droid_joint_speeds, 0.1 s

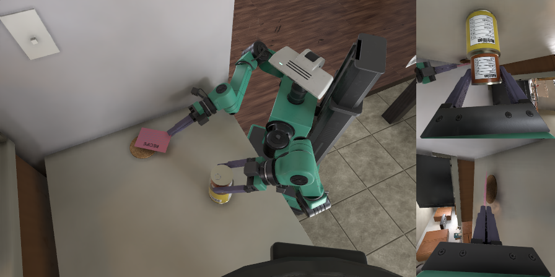R joints 126 -15 -92 79 60 -43 -15, 430 355 52, 60 73 -32, -21 -25 -95, 1. L joints 87 132 -15 109 121 -97 9, 205 485 121, 82 17 -55, -20 98 0, 63. Torso joints 278. Camera 121 781 831, 20 -49 -85, -93 -36 -1

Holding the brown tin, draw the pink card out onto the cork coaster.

[0.01, -0.02, 0.00, -0.03, 0.06, -0.01, -0.05, 1.00, 0.00, 0.00, 0.00, 0.00, 0.00, 0.00, 0.00, 0.34, 0.000]
